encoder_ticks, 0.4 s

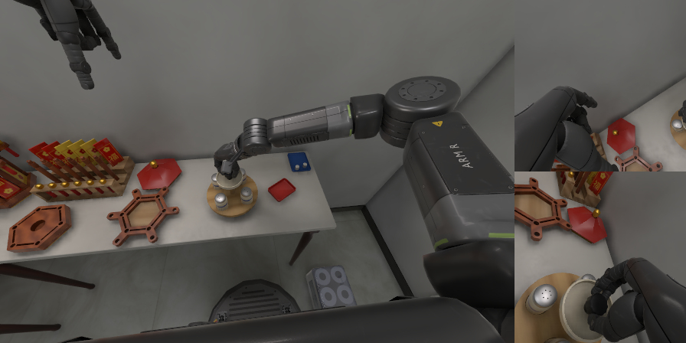R joints 95 19 -112 96 68 -38 40, 473 49 166, 1 0 -100, 62 78 0, 23, tips 13 28 124, 24 67 126, 6 67 126, -10 41 61, -21 40 55. L joints 106 46 -57 104 80 -110 52, 440 223 524, 0 0 -100, -100 0 0, 72, tips 15 12 123, 15 -105 124, 6 -43 74, -10 -40 66, -21 -39 60. Torso joints 347. Base. Head -6 50. Camera 75 -7 654, 63 -6 -78, -10 -99 0
3132,2266,778,3146,2818,1619,2499,23,13,28,124,24,67,126,6,67,126,-10,41,61,-21,40,55,3259,2577,1401,3232,2953,798,2636,72,15,12,123,15,-105,124,6,-43,74,-10,-40,66,-21,-39,60,347,0,0,2048,1983,2619

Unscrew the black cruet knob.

3067,2273,862,3027,3200,1599,1836,8,15,42,121,22,57,124,6,58,123,-10,42,58,-21,41,52,3259,2577,1401,3233,2954,798,2637,72,15,12,123,15,-106,124,6,-43,74,-10,-40,66,-21,-39,60,348,0,0,2048,1983,2618
